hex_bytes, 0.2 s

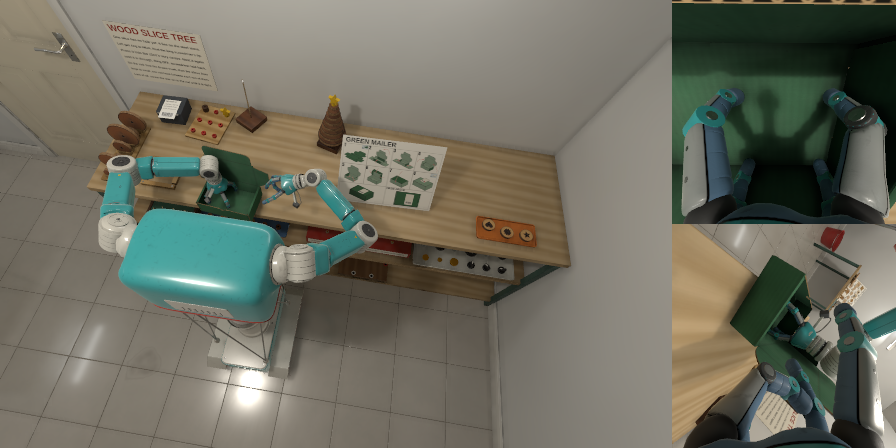R -210 1240 766, -88 47 3, -45 -85 26, 0, tips 0 23 84, 73 0 123, 0 12 125, -71 0 125. L -434 1361 802, 0 100 0, -85 0 -52, 108, tips 0 61 123, 61 0 123, 0 -61 123, -62 0 123. Base. Camera 2176, 4 90 44, 100 -5 0

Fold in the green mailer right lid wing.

83785F8CE7F2802801FFF80080080080080080080080080080080080080080080080080080025480080D80180E800805800800800800800800800800800
